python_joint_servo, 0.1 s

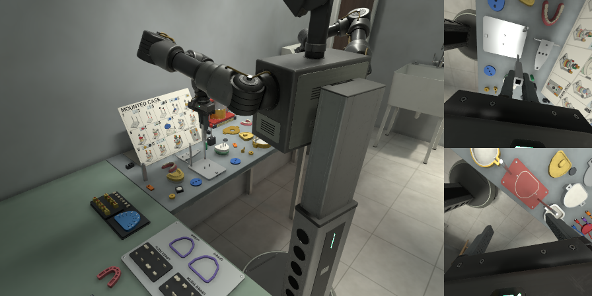R joints 128 52 -132 124 -68 13 -90, 431 -371 250, 0 1 -100, 91 -42 0, 110. L joints 109 28 -117 119 -66 6 102, 456 197 191, 0 0 -100, 98 22 0, 17. Torso joints 834. Base. Camera -590 758 755, 73 -46 -50, -53 -85 0
right.servo_j([2.238, 0.903, -2.308, 2.159, -1.195, 0.230, -1.563])
right.gripper.move(0.110)
left.servo_j([1.894, 0.481, -2.041, 2.083, -1.154, 0.101, 1.779])
left.gripper.move(0.017)
torso.move(0.834)
base.move(0.000, 0.000, 0.000)

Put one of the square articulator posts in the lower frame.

right.servo_j([2.237, 0.901, -2.307, 2.158, -1.195, 0.230, -1.562])
left.servo_j([1.873, 0.480, -2.050, 2.077, -1.149, 0.077, 1.772])
left.gripper.move(0.000)
